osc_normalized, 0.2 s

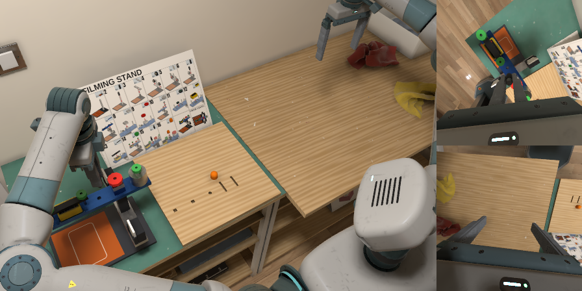R 682 -398 348, 0 0 -100, 0 100 0, 128. L 562 433 293, 1 -1 -100, 94 -35 1, 17. Camera -92 431 1123, 57 -30 -76, -44 -90 2

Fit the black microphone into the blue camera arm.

[0.000, 0.002, 0.001, 0.000, 0.000, 0.000, -1.00, 0.001, 0.042, -0.116, 0.000, 0.003, 0.021, 1.00]
